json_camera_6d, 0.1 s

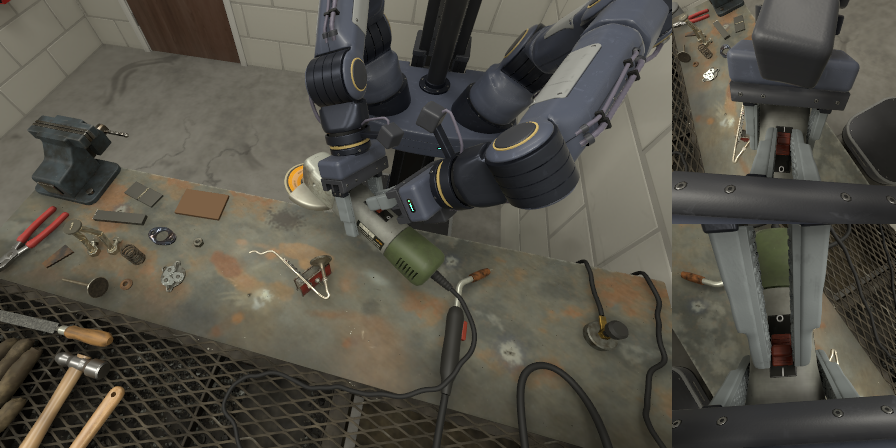R 51 -9 564, 22 88 42, -68 45 -57, 64. L 68 -38 517, -58 10 81, 70 -46 55, 15. Camera 1549, -2 -52 -86
{"right": {"position": [0.051, -0.009, 0.564], "rotation": [0.694, 0.162, -0.702, -0.684, 0.452, -0.572], "gripper": 0.064}, "left": {"position": [0.068, -0.038, 0.517], "rotation": [-0.427, -0.882, -0.200, 0.696, -0.462, 0.550], "gripper": 0.015}}

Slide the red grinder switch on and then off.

{"right": {"position": [0.051, -0.012, 0.559], "rotation": [0.696, 0.164, -0.699, -0.683, 0.451, -0.575], "gripper": 0.054}, "left": {"position": [0.068, -0.039, 0.517], "rotation": [-0.424, -0.882, -0.203, 0.697, -0.461, 0.549], "gripper": 0.000}}
